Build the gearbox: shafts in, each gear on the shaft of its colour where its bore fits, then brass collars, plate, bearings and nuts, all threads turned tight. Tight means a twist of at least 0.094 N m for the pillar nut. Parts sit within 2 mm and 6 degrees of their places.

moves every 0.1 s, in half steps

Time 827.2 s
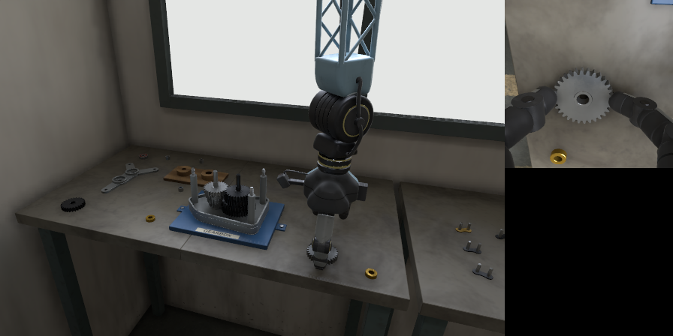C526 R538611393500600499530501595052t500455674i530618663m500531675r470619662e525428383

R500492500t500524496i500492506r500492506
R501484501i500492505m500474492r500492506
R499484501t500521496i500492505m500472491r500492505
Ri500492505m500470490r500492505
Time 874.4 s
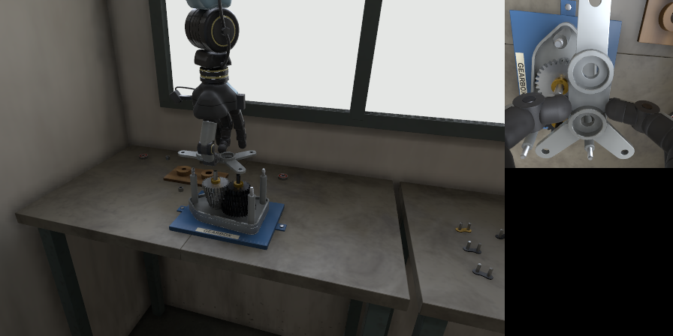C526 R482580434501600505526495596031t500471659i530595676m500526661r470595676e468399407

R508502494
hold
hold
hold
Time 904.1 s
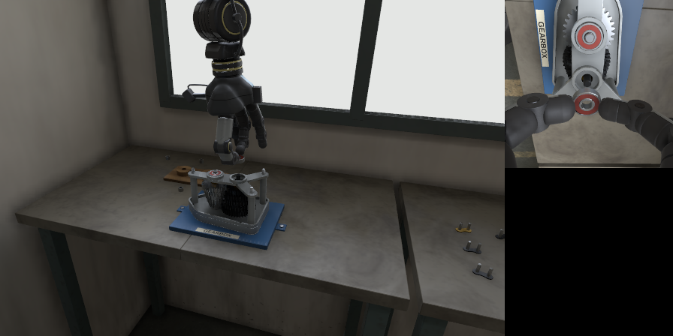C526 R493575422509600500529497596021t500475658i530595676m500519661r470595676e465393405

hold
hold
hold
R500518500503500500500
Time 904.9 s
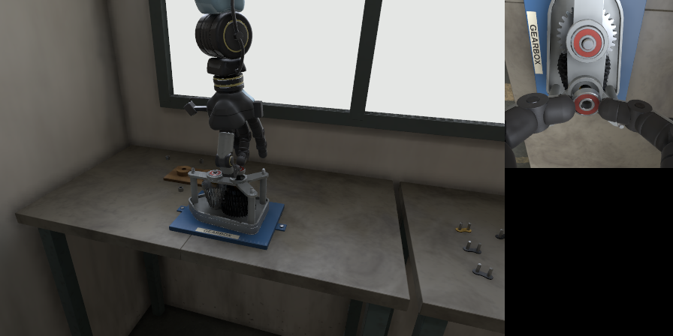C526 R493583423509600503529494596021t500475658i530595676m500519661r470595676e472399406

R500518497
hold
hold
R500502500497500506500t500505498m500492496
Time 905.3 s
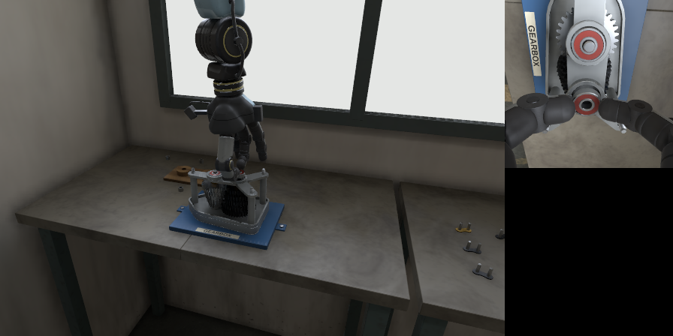C526 R493584423509600504529494596021t500475658i530595676m500519660r470595676e474401406

R500500500495500512500t500502499m500497499
R503492500494500513500t500499500m500501500
R503486500495500512500e507490495
R503486500496500507500t500498500e501492499
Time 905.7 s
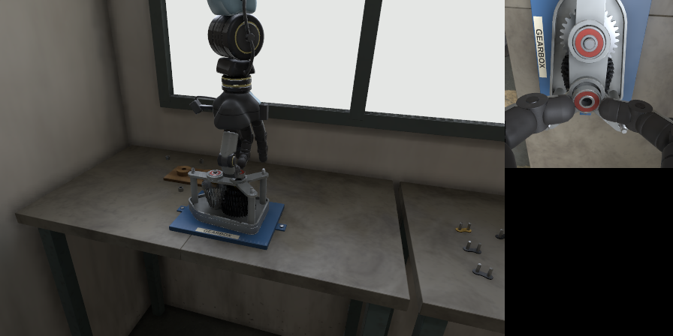C526 R493582423501600500529500596022t500475658i530595676m500520661r470595676e476400405

Rt500498500i500507497m500504500r500507497e500496500
Rt500499500i500516491r500518490
Rt500503500i500529481m500497500r500529482
Rt500507500m500494500
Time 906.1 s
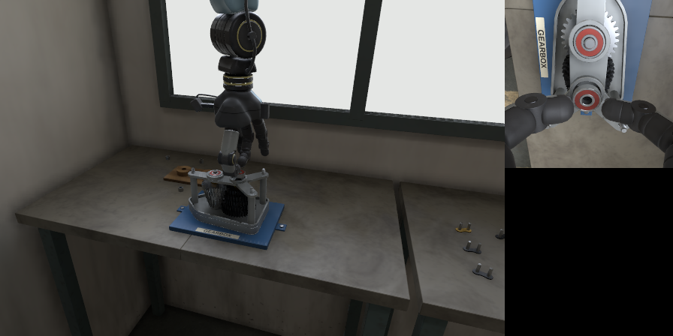C526 R493582423500600499529501596025t500474658i530609668m500522661r470611667e476400405

hold
hold
Rt500503500
Rt500498500m500499499
Rt500501499i500498502m500495498r500500499
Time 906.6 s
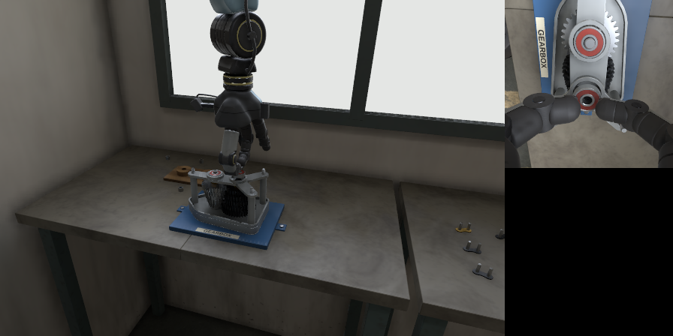C526 R493582423500600499529501596013t500479658i530624657m500516660r470623658e476400405

Rt500501500i500501500m500499500r500501499
Rt500502499i500500501m500498499
R500504500t500502500i500501499m500502501
R500508500r500504496
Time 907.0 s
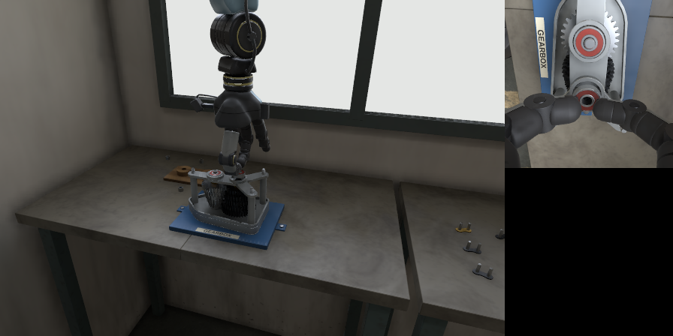C526 R493582423500600499529501596010t500481658i530624657m500514660r470622659e476400405

R500512500
R500510500t500499500m500503500
R500512500r500504496
R500514500t500498501m500503501
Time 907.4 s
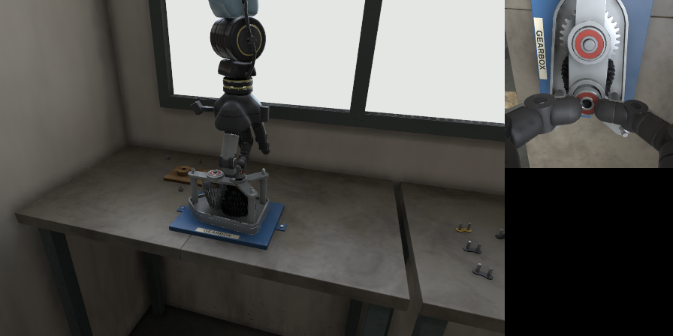C526 R493584423500600499529501596011t500481657i530625657m500515658r470621660e477401405

R500516500t500496501m500505502
R500518497t500496502m500506503
R500522497t500496502m500507503
R500524497t500494503m500509504
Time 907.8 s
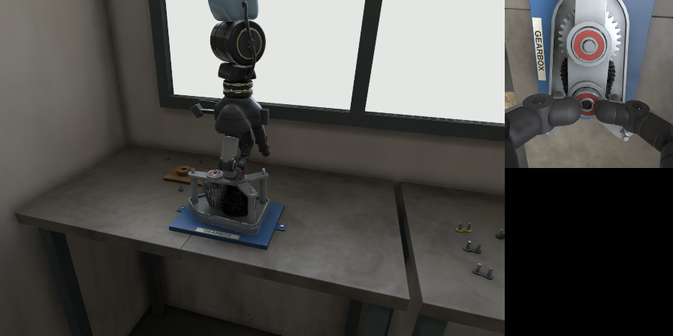C526 R493585423500600499529501596012t500481655i530625657m500516657r470621660e477403406

R500524500t500493504m500510505
R500526500t500493505m500511506
R501528499t500492506m500512508
R500532497t500492507m500514509
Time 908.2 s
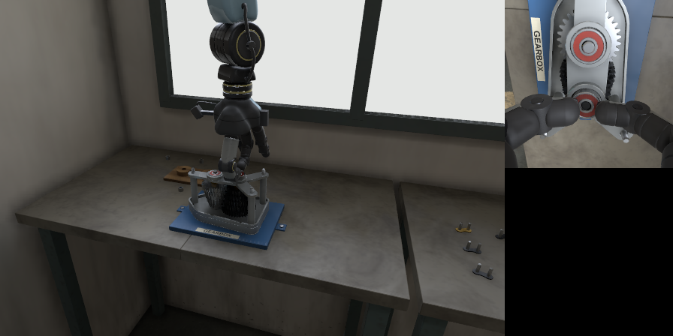C526 R493586423500600499529501596013t500479654i530625657m500516654r470621660e477404406

R501536499t500492508m500515511
R501538499t500497505i500499501m500507507r500503497
R501538499t500501503i500494505m500500504r500499500
Rt500504502i500493506m500495502r500496503
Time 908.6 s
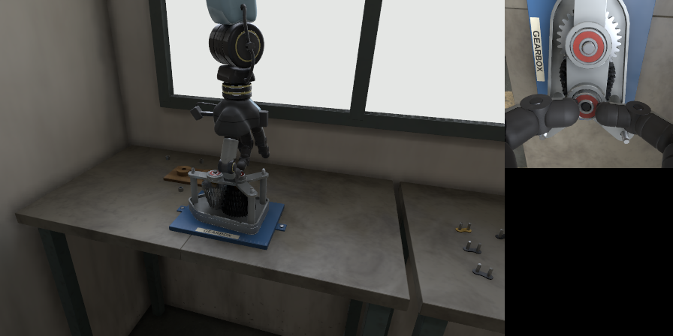C526 R493586423501600499529500596013t500479652i530622659m500516653r470619662e477404406

Rt500506501i500493506m500493501r500494505
R501536499i500492506m500493502r500494504
Rt500505502i500492506r500496503
Ri500492506r500496503
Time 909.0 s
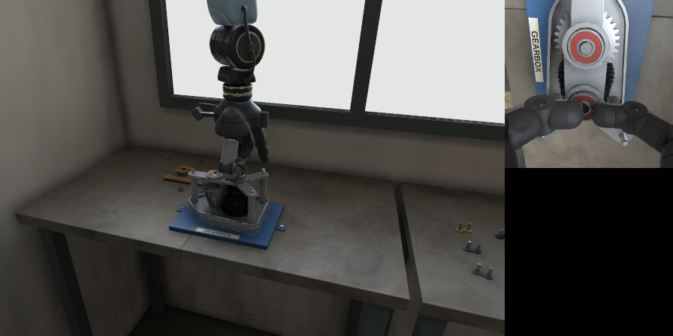C526 R493587423501600499529501596006t500483650i530613666m500513651r470611668e477405407

R500522494t500501504i500496503m500497504r500499501
R500506494t500497506i500504497m500503507r500505496
R500492494t500492507i500512491m500509508r500511492
R503482494t500490506i500513490m500511508r500509493
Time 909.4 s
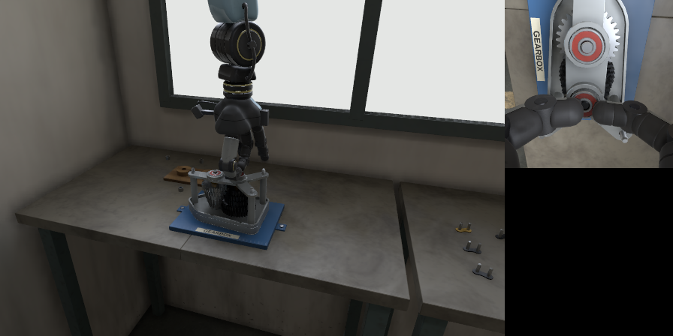C526 R493585423500600499529501596012t500481655i530618663m500516656r470615666e477403406

R503480497t500499504i500510492m500504505r500512490
R501488499t500503501i500504496m500499501r500508493
Rt500508498i500499501m500491497r500503497
Rt500503501i500501499m500499501r500503497
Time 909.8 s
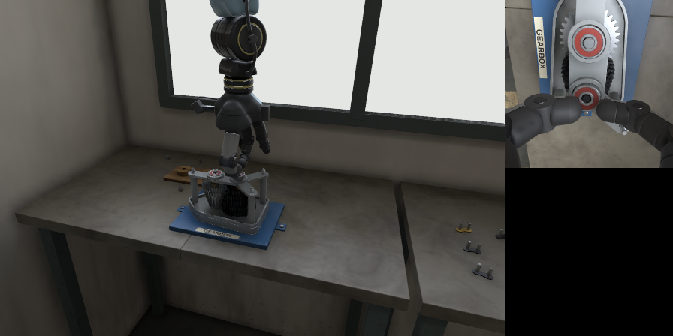C526 R494583423500600499529501596010t500482656i530621660m500516658r470620661e477401405

Rt500500501m500500501r500503497
Rt500502500i500501499m500497499r500503498
R500504500t500499501i500503497m500500501r500505495
R500508500t500501499i500502498m500496499r500503497
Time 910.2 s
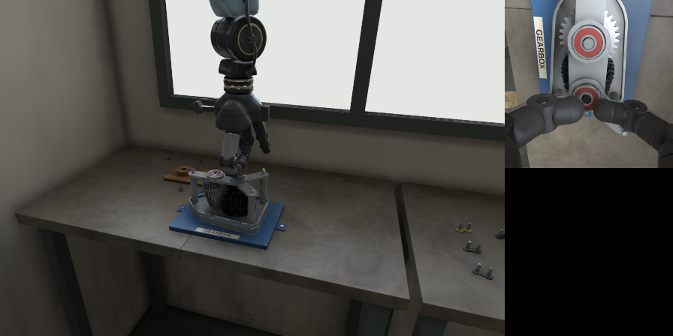C526 R494584423500600499529501596008t500483657i530621660m500515659r470622659e477401405

R500512500t500499501i500504496m500501502r500503497
R499512499m500501501
R499510499t500497501m500504501
R497512497i500505496
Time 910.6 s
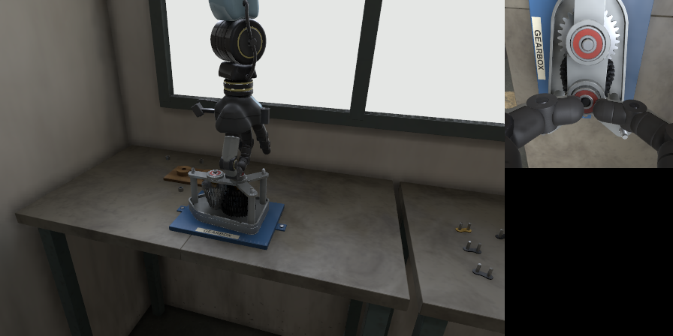C526 R494585423500600499529501596008t500483657i530621660m500514658r470624657e477402405

R497516497t500495501m500506502
R497518497t500494502i500503497m500507503
R497520497t500493503m500508504
R497522497t500493504m500509506
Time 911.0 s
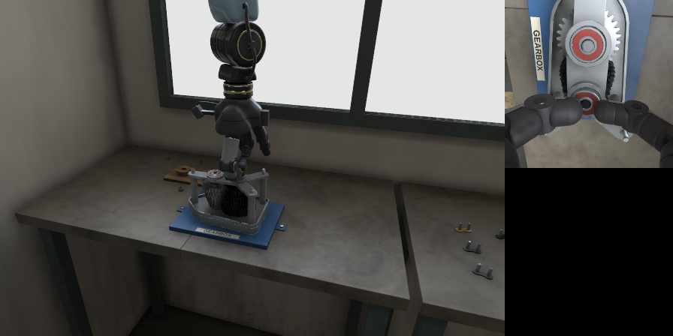C526 R493586423500600499529501596011t500481655i530625657m500515656r470624657e477403406

R496524496t500492504m500510506
R497524497t500493505m500510507
R497524500t500491506m500512507
R499528499t500491506
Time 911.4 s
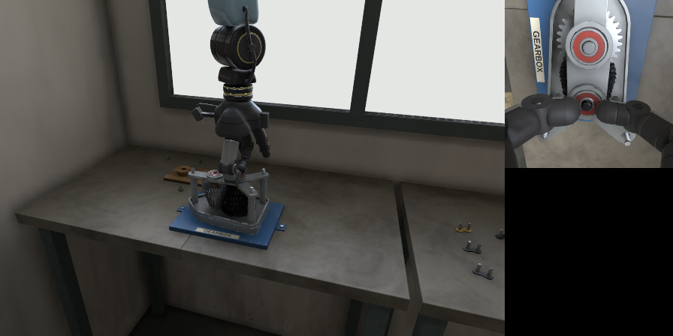C526 R493587423500600499529501596014t500480655i530625657m500517656r470624657e478404406

R499532499t500490507m500514508
R497534497t500490508m500515509
R497536497t500490509m500516510
Rt500492507m500511508
Rt500498504i500497503m500502504r500498502
Rt500501502i500493506m500497501r500493506
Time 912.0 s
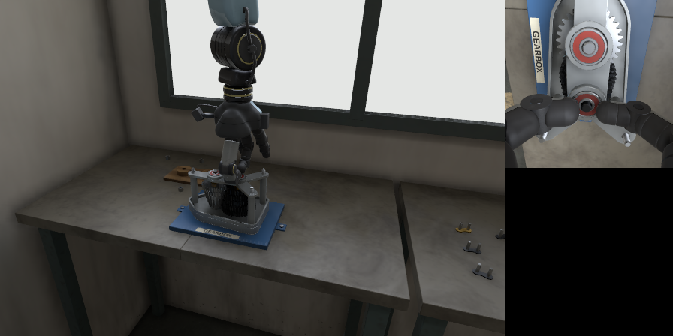C526 R493587423500600499529501596014t500479653i530625657m500517655r470624657e478405406

Rt500504502m500493500
R499530499t500504502i500494505m500492500r500494505
R499510499t500502503i500499501m500495502r500499501
R499488501t500499505i500504497m500502505r500504497
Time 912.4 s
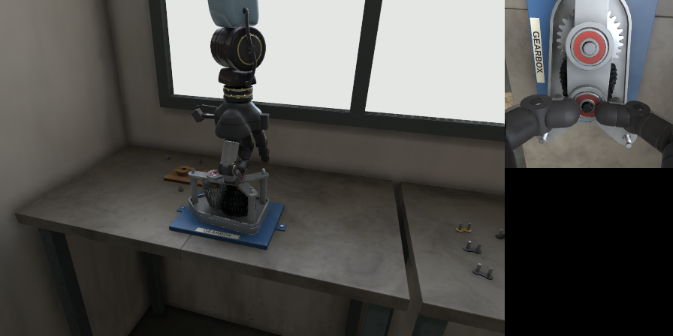C526 R493587422500600499529501596010t500480653i530618663m500513654r470617663e478405406

R497466506500492500500t500496504i500507494m500508506r500507494
R491448513501482499500t500495504m500510505
R469456540501462499500t500496502e439468507
R448480572501446496500m500503501r500504497e413494524
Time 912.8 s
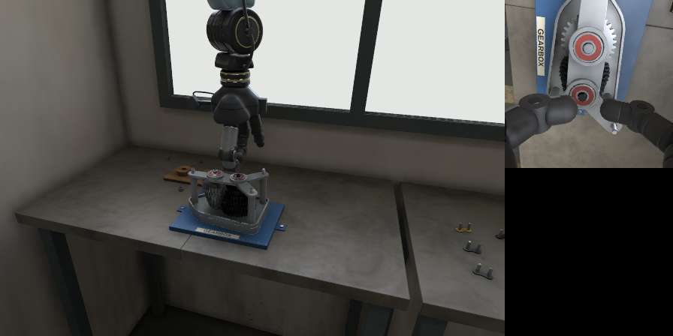C526 R491579426501600500516500599022t500476657i530623658m500522660r470622660e473398405

R435506592500436494500i500502498
R433518594500436494500r500503497
R436526588501436496500r500501499
R437528589504436496500
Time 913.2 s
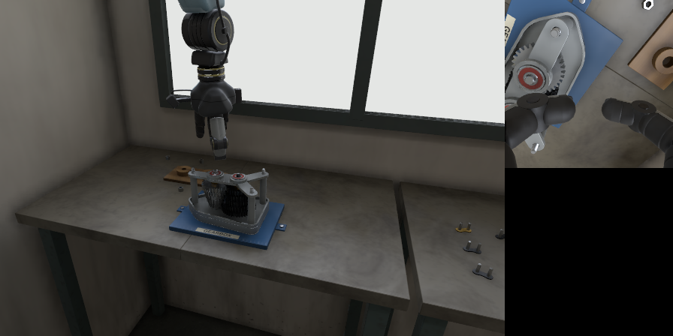C526 R478582444504600501471500596024t500475658i530623659m500522660r470625657e456403411

R435532589506434497500
R436532591506434497500
R439534588506436497500
R439534588506436500500
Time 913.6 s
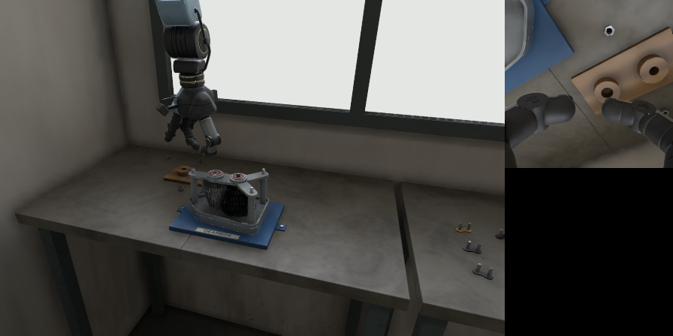C526 R465588463505600505431499573024t500475658i530623659m500522660r470625657e447413416

R437532589506436500500
R437532589506436500500e488554513
R436532588507436501500e491560513
R436534588507436501500e502562510
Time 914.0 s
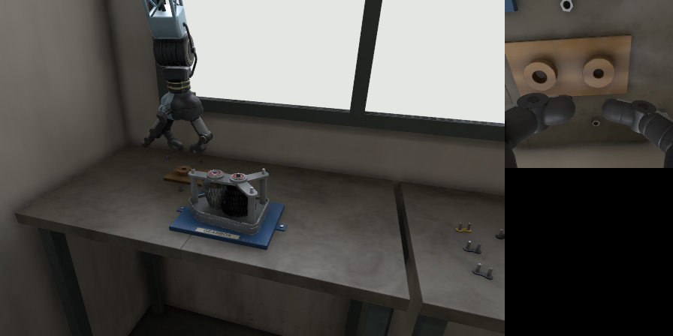C526 R451595481501600510406498535024t500475658i530623659m500522660r470625657e445425419

R439534588507436501500
R440532589507436501500
R440532589507436504500
R440532586507440504500
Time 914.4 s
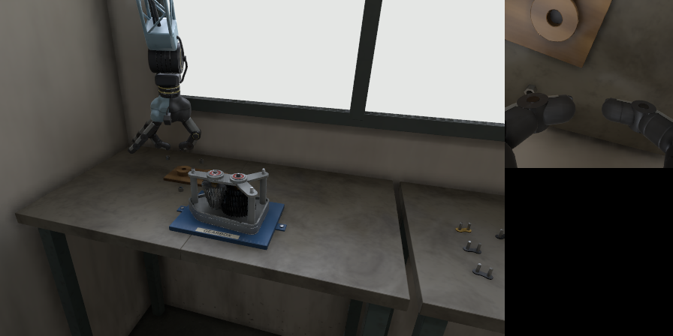C526 R440601497497599512400497495024t500475658i530623659m500522660r470625657e447441420

R452526570504450504500
R465518550503464503500
R483508528503480503500
hold
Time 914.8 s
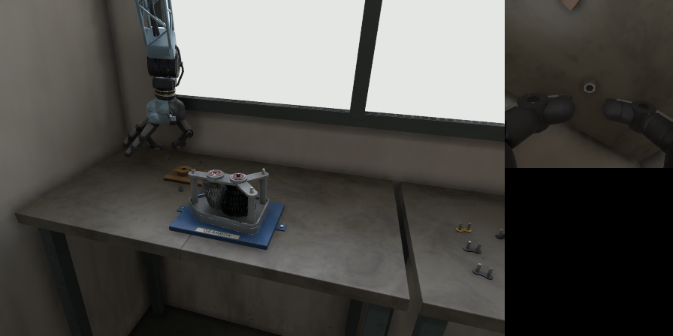C526 R431606510491599512407496463024t500475658i530623659m500522660r470625657e449456420

hold
R500500497
hold
R500510497
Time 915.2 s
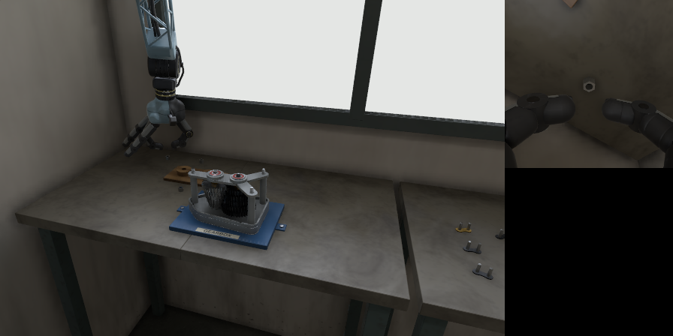C526 R431606510490599513408496462024t500475658i530623659m500522660r470625657e449455420

R498524496500498500500
R497538494500496500500
R497538497
R500528500
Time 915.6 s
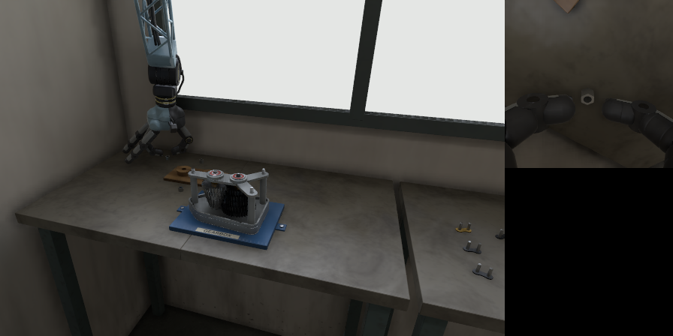C526 R431611510490599512408496461024t500475658i530623659m500522660r470625657e449462420

hold
hold
hold
Rt500504500i500502498m500496500
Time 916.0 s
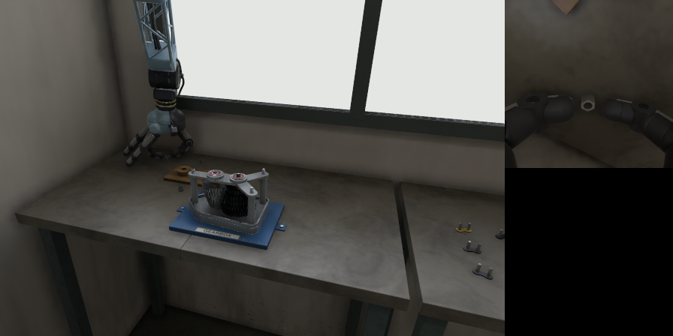C526 R431614510490599512408496461024t500475658i530623659m500522660r470625657e448464419

Rt500505500m500495500
Rt500505500m500495500
Rt500504500m500495500
Rt500503500m500495500
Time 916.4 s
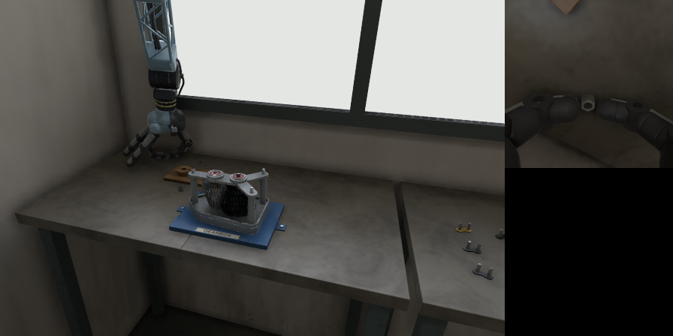C526 R431614510490599512408496461013t500480658i530622660m500517660r470625657e448464419

Rt500503500m500495500
Rt500503500m500495500
Rt500504500m500495500
Rt500501500m500499500
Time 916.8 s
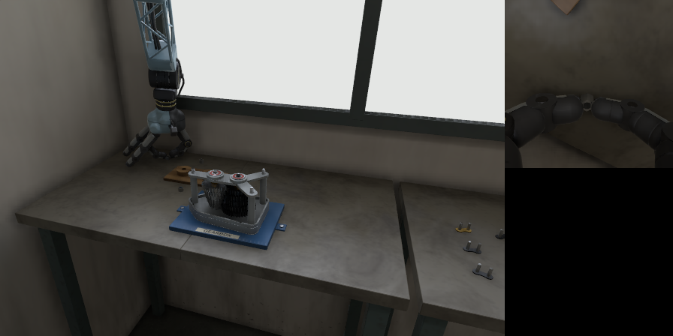C526 R431613510490599513408496461007t500482658i530622660m500513661r470625657e448463419

Rt500501499i500502498m500497498r500498501
Rt500502498i500499501m500495497r500493506
Ri500496503r500493506
Rt500503499i500495504m500495498r500492506
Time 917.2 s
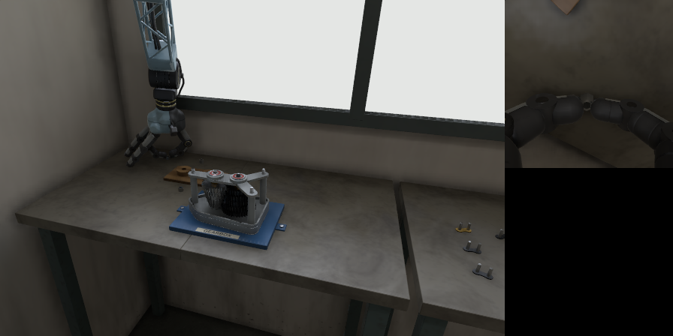C526 R431613510490599513408496461006t500483658i530619662m500512660r470619662e448463419

Rt500503498i500494505m500494497r500492506
Ri500492506r500492506
Ri500492506r500492505
Rr500492505
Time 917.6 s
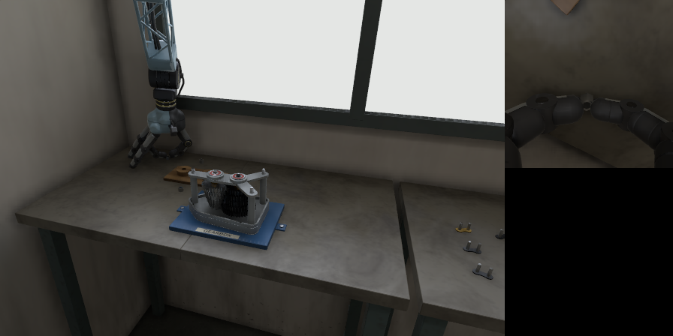C526 R431613510490599512408496461006t500483658i530611668m500512660r470609668e448463419

R500500497i500495503r500492505
R503488494i500497502r500492505
R505476488501502499500i500497502r500492505
R513468477501510499500t500504498i500496503r500493504
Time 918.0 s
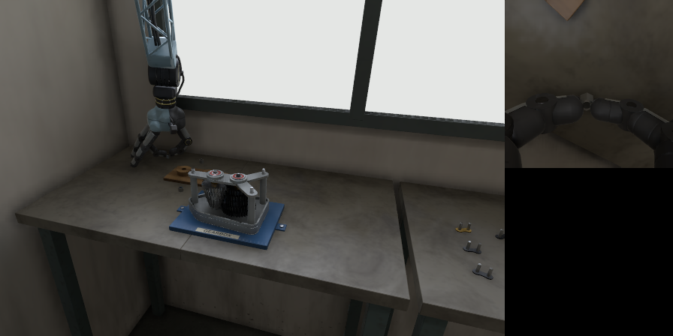C526 R431611508490599513408496461006t500483658i530608670m500512660r470601673e449460420

R517468461500522500500
R527466438500540500500i500499500
R535460421500556500500
R540456409500564500500
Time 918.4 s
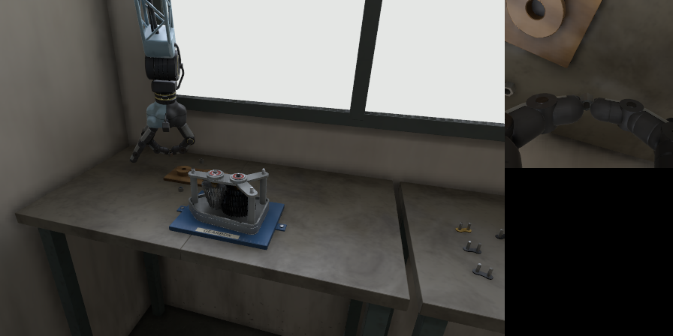C526 R437603495494599516400496492006t500483658i530605671m500512660r470597676e449441420

R541454405497568500500i500497501r500499500
R544456405497570500500i500494503
R544456405499570499500
R542456403499568499500i500494503r500498500
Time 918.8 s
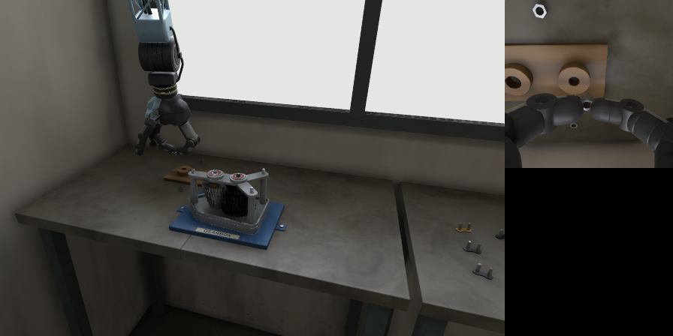C526 R446595476502599517408495540006t500483658i530601674m500512660r470596676e442422418

R540456403499568499500i500495502
R541456405497568500500
R540458406497568500500i500496502
R541460405499568499500
